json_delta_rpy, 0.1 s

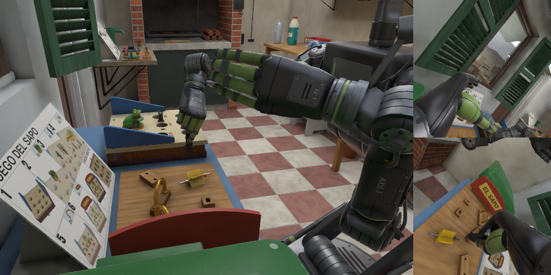R 547 -56 166, 32 2 -95, -2 100 1, 0, tips 16 36 124, 16 58 125, 7 45 63, -10 42 56, -22 42 51. L 492 267 430, 19 -98 -5, -94 -17 -29, 96, tips 15 12 123, 21 -106 124, 4 -106 125, -13 -107 122, -28 -104 102. Base. Camera 660 710 518, -19 -89 -41, -98 21 1

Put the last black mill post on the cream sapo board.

{"right": {"position": {"x": 4.3, "y": -23.4, "z": 4.3}}, "left": {"position": {"x": -0.1, "y": -0.3, "z": 0.1}}}
